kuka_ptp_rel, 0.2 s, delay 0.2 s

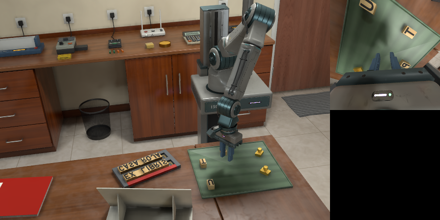R joints -16 44 -35 115 44 35 6, 506 -94 69, 0 0 -100, -82 -57 0, 28. Torso joints 525. Base. Camera 1616 -417 928, -87 7 -49, 11 99 -5

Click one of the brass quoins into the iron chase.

PTP_REL {A1 -4.93, A2 1.59, A3 -0.25, A4 -3.28, A5 0.02, A6 1.75, A7 4.04}
